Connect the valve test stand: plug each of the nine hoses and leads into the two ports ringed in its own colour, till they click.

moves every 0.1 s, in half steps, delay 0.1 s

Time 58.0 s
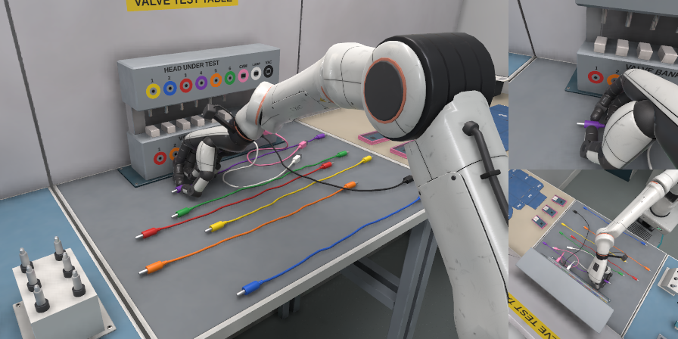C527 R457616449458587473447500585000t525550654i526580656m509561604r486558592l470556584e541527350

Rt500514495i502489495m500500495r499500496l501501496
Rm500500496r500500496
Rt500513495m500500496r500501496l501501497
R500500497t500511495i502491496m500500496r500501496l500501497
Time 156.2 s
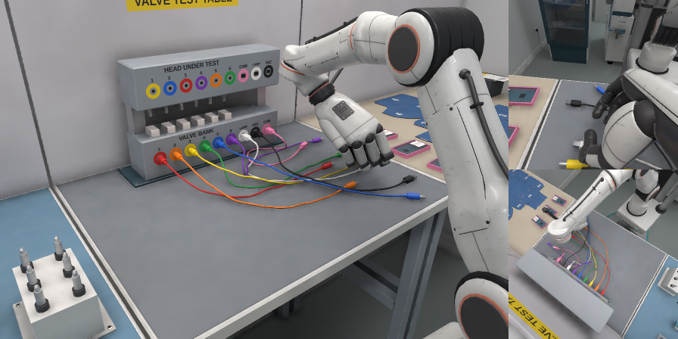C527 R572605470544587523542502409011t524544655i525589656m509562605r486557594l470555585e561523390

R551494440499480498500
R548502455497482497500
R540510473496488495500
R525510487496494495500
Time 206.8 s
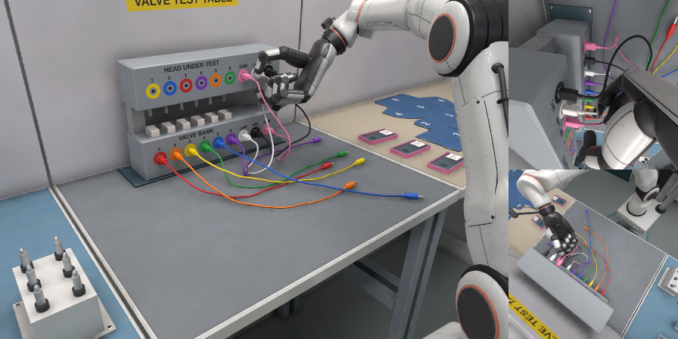C527 R499561488401504488505599491014t525541655i525591657m509562606r486557594l469556582e574521391

R543464449503496497500l501500502
R570470456517482486500
R594486472532468473500
R607508492543460470500
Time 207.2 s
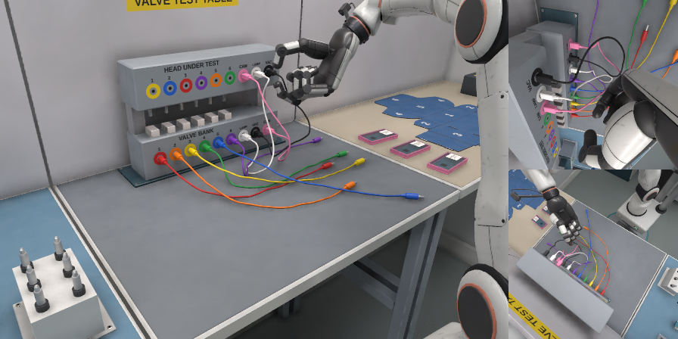C527 R512556478402512482512599501013t525542655i524591657m509562606r486557594l470556585e577515381

R612524504548458471500
R611538515550460472500
R606544519552462475500
R600552524553464477500
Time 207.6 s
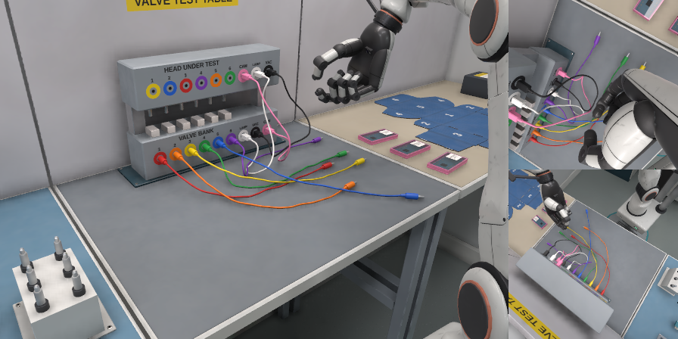C527 R536563479416541465526588541013t525542655i524591657m509562606r486557594l470556585e581514380

R595556528555466478500
R585562531555466478500
R578566534554468481500
R572570537557470484500
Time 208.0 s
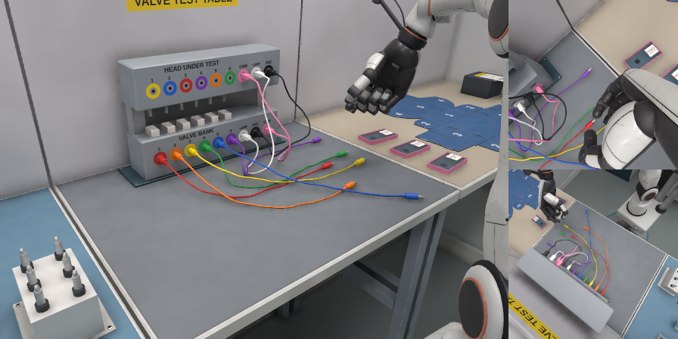C527 R557578486434567466520560578013t525542655i524591657m509562606r486557594l470556585e584512376

R563574539558470486500
R549576537557472487500
R538578536552474488500
R523572528545478492500
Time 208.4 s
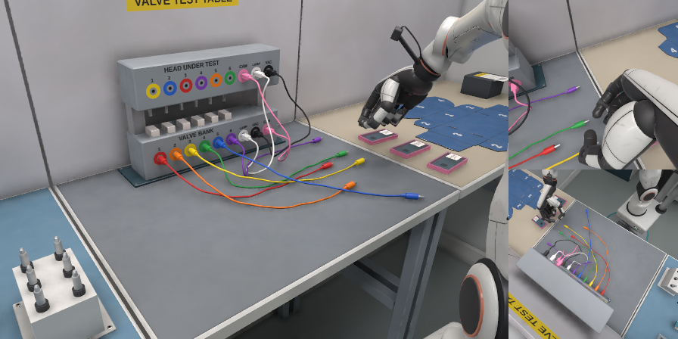C527 R570595495447583483502522598013t525542655i524591657m509562606r486557594l470556585e587512375

R507562521536484496500
R499538511522492498500
R497516503
R499504498503500500500
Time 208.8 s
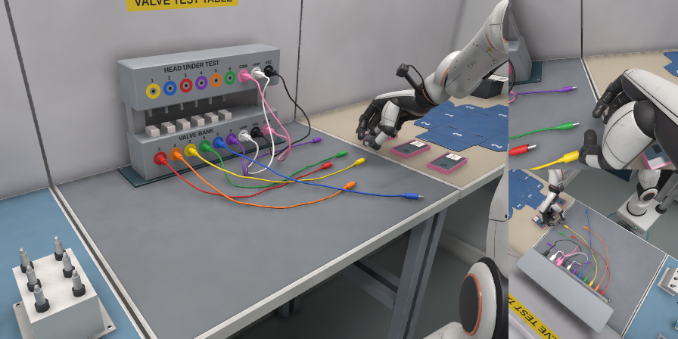C527 R572606500450587495491501600013t525542655i524591657m509562606r486557594l470556585e589513377

hold
hold
R499498498
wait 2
R499498498
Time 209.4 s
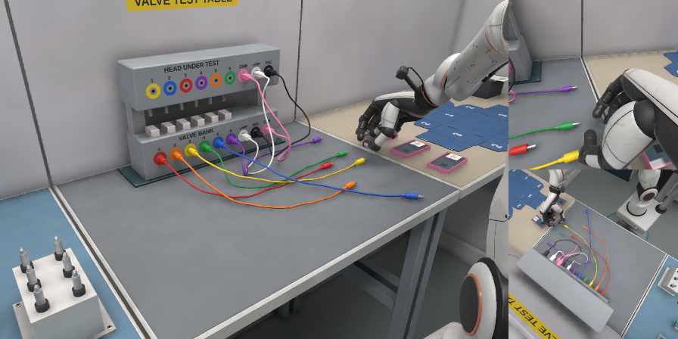C527 R571607500450587495491500600013t525542655i524591657m509562606r486557594l470556585e589513377

hold
R499496498
hold
R499498498
hold
R493502498
R473506496
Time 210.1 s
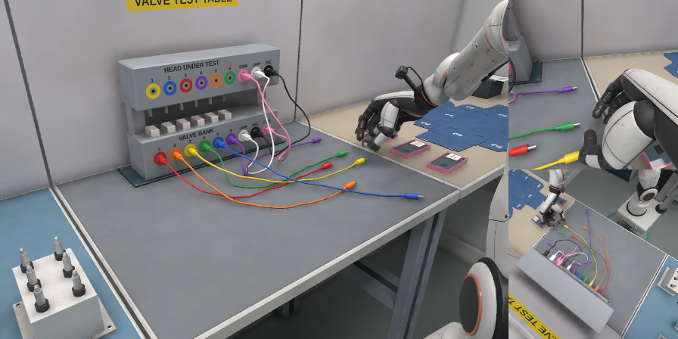C527 R571606500450587495491500600013t525542655i524591657m509562606r486557594l470556585e589513377

R454512494
R441520492
R446526491500498500500
R466532494
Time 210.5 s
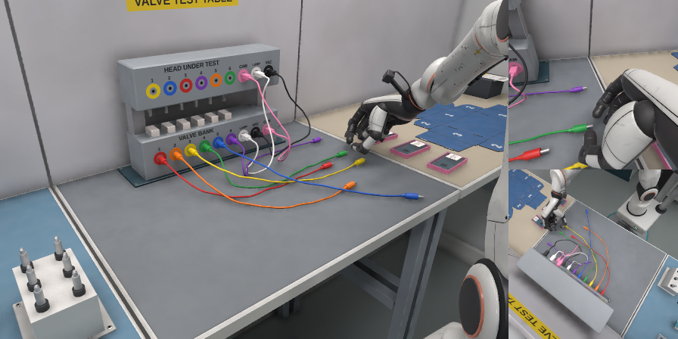C527 R562610499450587495491500600013t525542655i524591657m509562606r486557594l470556585e587513377

R487530497t500504500i501495500
R497522500t500505500i501494500
R502510499i501494500
Ri500495500
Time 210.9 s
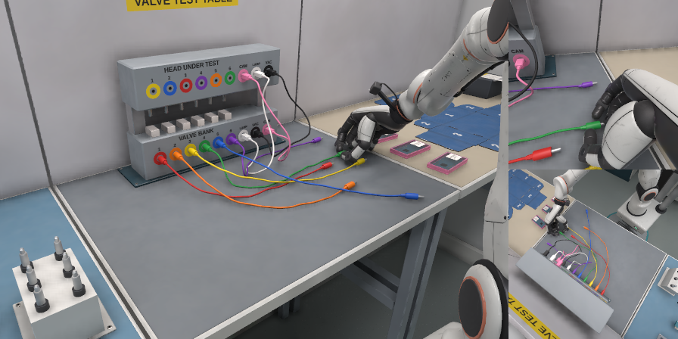C527 R558615499450587495490500600009t525545655i525587657m509562606r486557594l470556585e586513379

Rt499503500i500495500
Rt498503500i500495500
Rt498504500i500495500
Rt499503498i501497498m500500499r500500499l500500499
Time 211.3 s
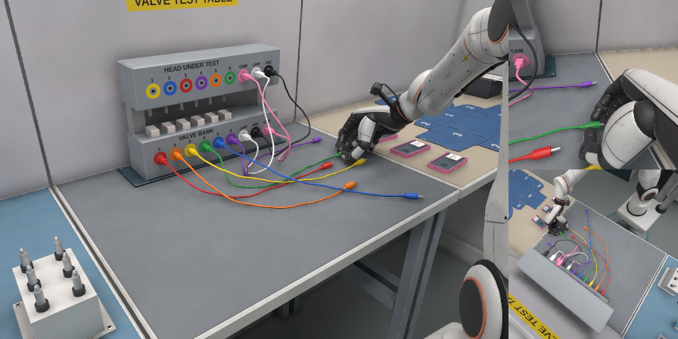C527 R558615499450587495490500600005t526546655i526582657m509562606r486557594l470556585e586513379

Rt500509496i502493496m500500495r500500496l500500496
R499506498t500513494i502490494l501500496
R500498500t499510496i501493496m500500495r500500496l501501496
R500492500t499510497i501493497m500500495r500500496l501501496
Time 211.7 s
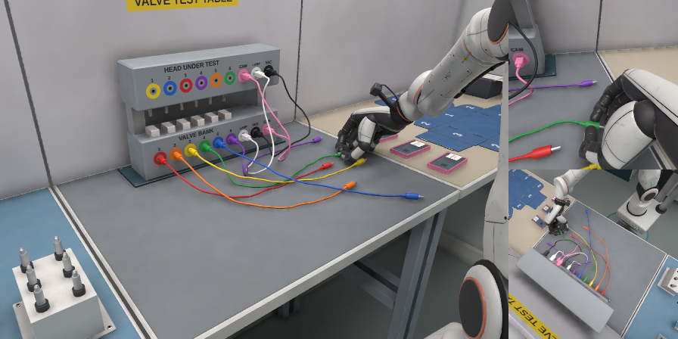C527 R558616498450587495490500600000t526549653i527578654m509562602r486557591l470556581e586514379

R500482500i501494498r500500496
R499472498t500505499i500497500m500500496r500501496l500501497
R500462497t500502499i500498500m500500496r500501496l500501497
R501458486501496502500m500500496r500501496l500501497
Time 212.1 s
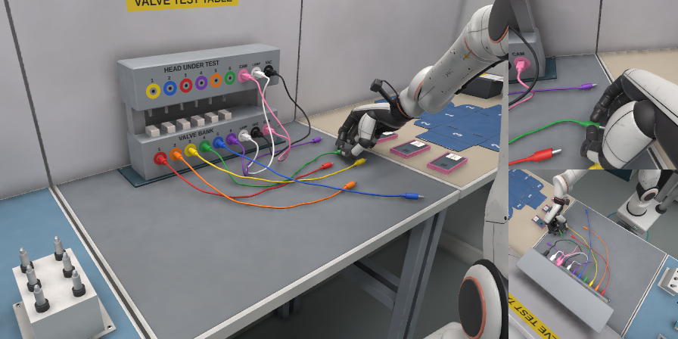C527 R558613499450587495490500600000t525550654i526578656m509562596r486557586l470557577e585513378

R506462454504486505500t501504499i501496499m500500496r500501496l500501497
R508474418506478508500m500501497r499501497
R504488388508472509500t501505499i501495498m500501497r499502498l500501498
R494502373505470509500t501506498i501494497m500501498
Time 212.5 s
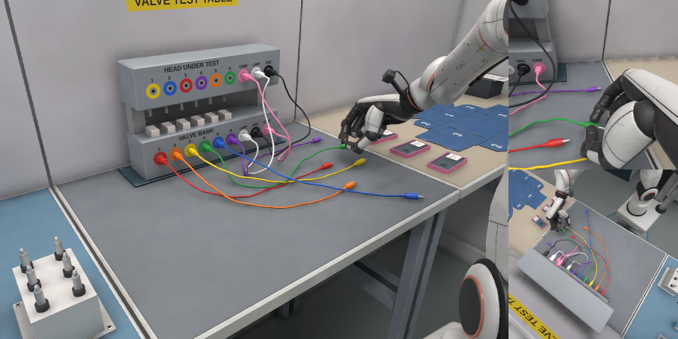C527 R559605489449585493481497598000t525550654i526578657m510563591r486558581l469559573e586509370

R483508369501470507500t501507497i501493496r500502499
R474510368498470504500t501508496i501492496r500502499
R464510372496470498500t501509496
R455512376493470495500
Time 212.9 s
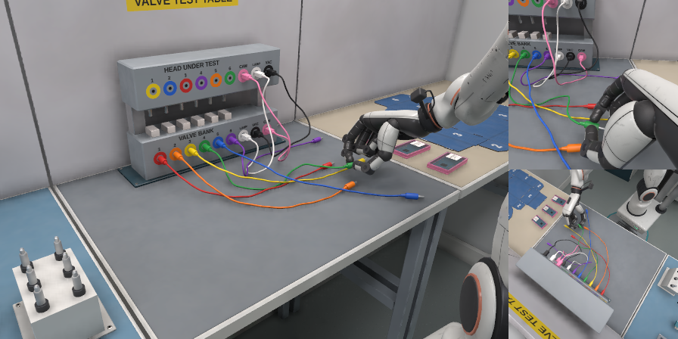C527 R556606461447584486462491592000t525550655i526578657m510564589r486560580l469559572e584505355

R446518381492470491500
R450524401491472489500t501505498i501495498
R464532434494480492500t500501500i500499500
R479532465495488497500t500499500i500501500
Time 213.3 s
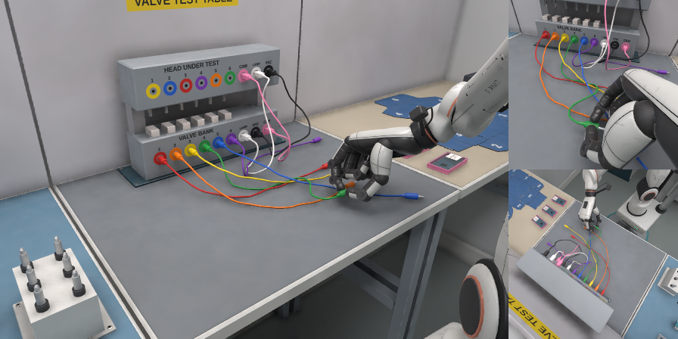C527 R546610436457587474444497583000t526550655i526578657m510564589r486561579l469559572e580503341

R491522486t500498500i500502500
R497510497t500497500i500503500
Rt500497500i500503500
Rt500493500i499508499m500499505r500499502l501498503
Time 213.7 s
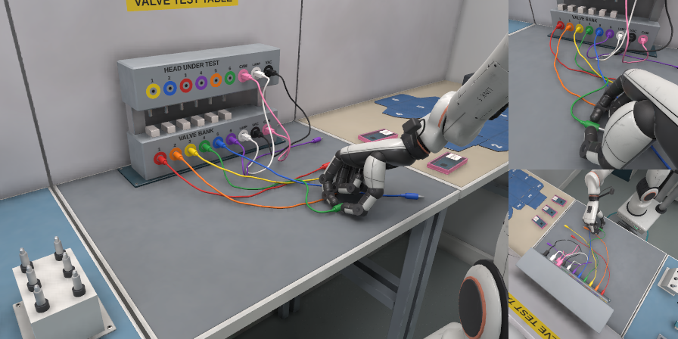C527 R543615431460587470440500580003t526548655i526580657m510564589r486561579l469559572e581503342

Rt499493500m500499508r500499505l500498505
Ri499505500m499499508r500498505l501497508
Rt498497500m499500509r500498509
Rm500500508l500500504
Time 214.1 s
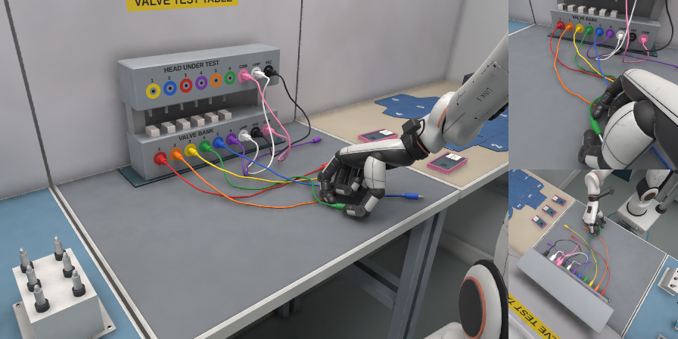C527 R543615431460586470440500580013t525541655i525588656m509562597r486559584l469557577e581503343

R502502499t499500500m500499505r500499507l501500502
Rm500500503r500500503l501500502
Rt500502500r500500502l501499503
Rt500506499i500496499m500500499r500500499l500500501
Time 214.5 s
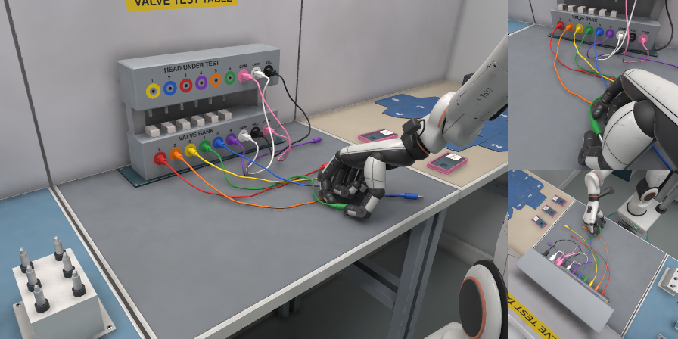C527 R543615431460586470440500580014t524540654i525588656m509561604r486557593l470556582e581503343

Rt501509497i501493497m500500495r500500496l500501497
Rt501510497i502491496l501501496
Rt500506499i501495498m500500495r500500496l501501496
Rt500499501i500501501m500500496r500500496l501501497
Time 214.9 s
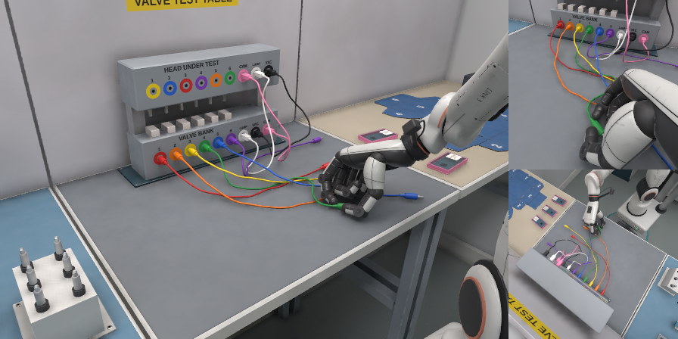C527 R543615431460587470440500580002t525549652i526583654m509561600r486557590l470556581e581503343

Rt499497502i499502502m500500496r500501496l500501497
Rt499499501i499501501m500501497l500501497
Ri500499501m500501499r499502498l500500499
Rt500501500r499501500l500499501
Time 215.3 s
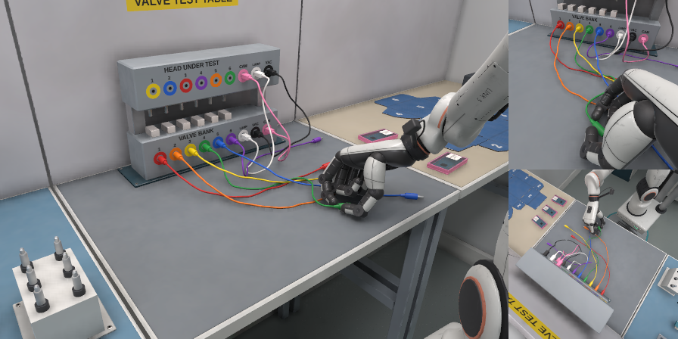C527 R543615431460586470440500580003t525548654i526583655m509562595r486558585l470558576e581503343

R500498500m500500502
R500492500m500500503r500500502l501499502
R500482500m500500504r500499503l501499502
R500468500r500499503l501500503
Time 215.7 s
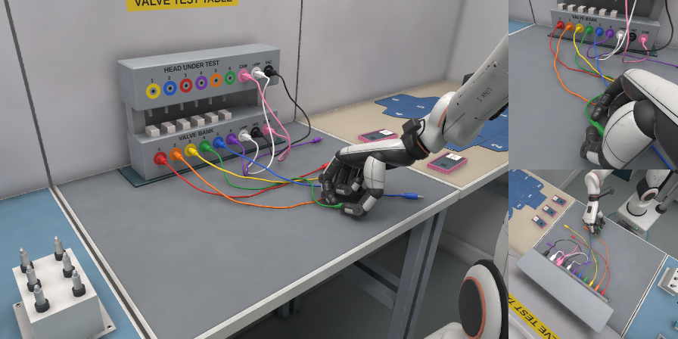C527 R543615431460586470440500580002t525549654i526582656m509562597r486559586l469557578e581503342

R501458502499504498500t499497501i499504501m500500508r500499507l500499506
R505454509496522493500t500496501i499506501m500499505r500498504
R507454518493538488500t500496501i499505500m500500503r500500503
R507462521490546488500m500500502r500500501l501500501
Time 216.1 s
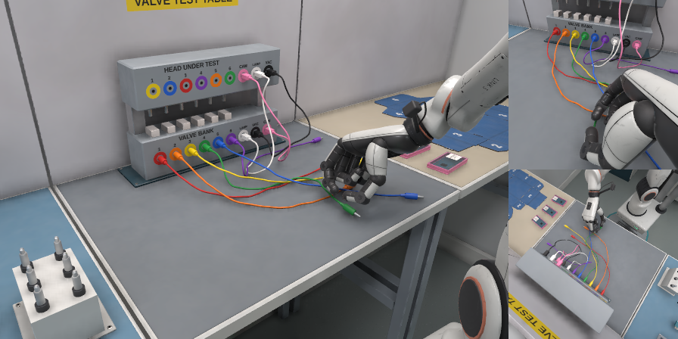C527 R544607432460587471446503584006t524547654i525586657m509562604r486557592l469555584e579503335

R508470522487548487500
R507478521485548489500r500500501
R504480517485546489500
R503484516487548490500
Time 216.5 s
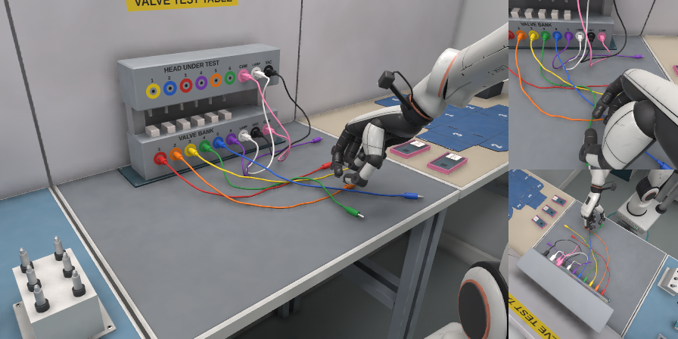C527 R545600437458588477479516597010t525544655i525589656m509561606r486557593l470555585e579504324

R503486516488548492500
R501488514488548495500
R502488512486550496500
R501490507487552497500
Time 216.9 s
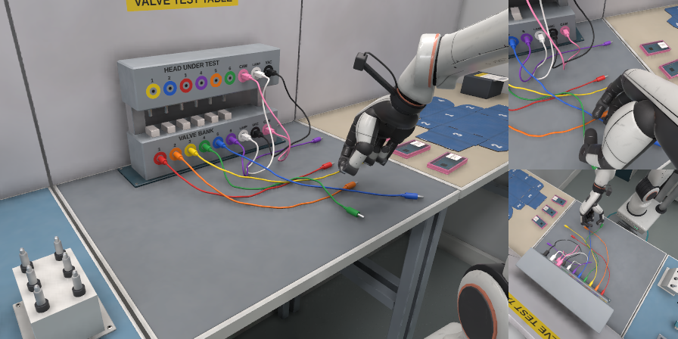C527 R545597441455588483516527595010t525544655i525589656m509561606r486557594l470555585e581505319

R498492507490554498500
R497494505492554499500
R497494503493556501500
R496496501493560501500
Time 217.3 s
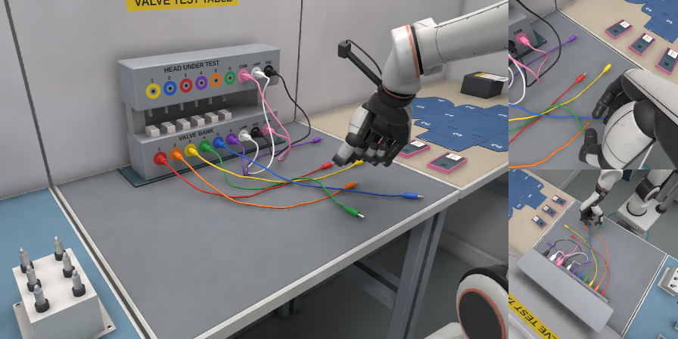C527 R545595443451587495553534578010t525544655i525589656m509561606r486557594l470555585e584505318

R493498498496560501500
R492502496496562501500
R489502493497564500500
R488504492500566497500
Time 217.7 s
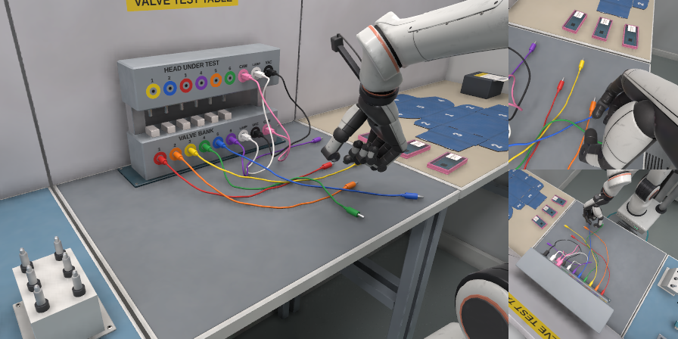C527 R544594444453587516582537545010t525545655i525589656m509561606r486557594l470555585e587505321

R487506490502568496500
R485506489502568493500
R483508486501566489500
R480510485500566487500
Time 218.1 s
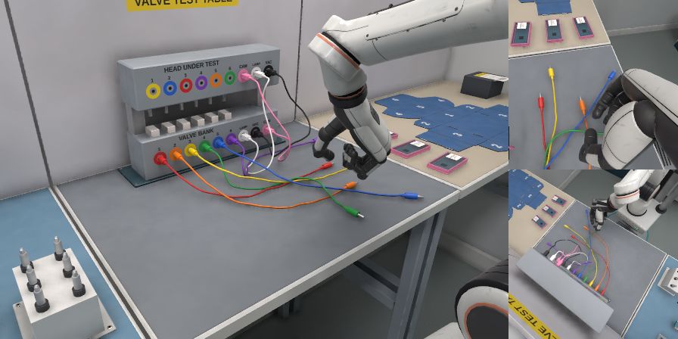C527 R542594443470587539594533499010t525545655i525589656m509561606r486557594l470555585e585504330

R480512485500566487500
R482514484499566486500
R482516484496566483500
R480518482493566482500
